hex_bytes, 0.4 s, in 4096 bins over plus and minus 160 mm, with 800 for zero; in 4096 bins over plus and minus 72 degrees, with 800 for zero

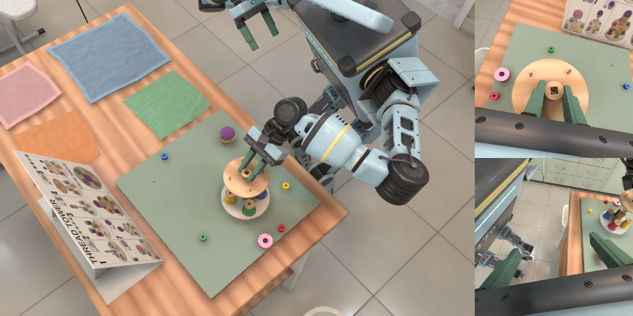R 85 928 963, 50 64 -58, -55 -28 -79, 110. L 31 1019 556, -51 74 -43, -65 0 76, 27. Base. Camera 1202, 0 86 51, 100 0 0

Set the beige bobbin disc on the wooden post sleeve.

8008008008008008000007D97F981F7FF800803D48800800800
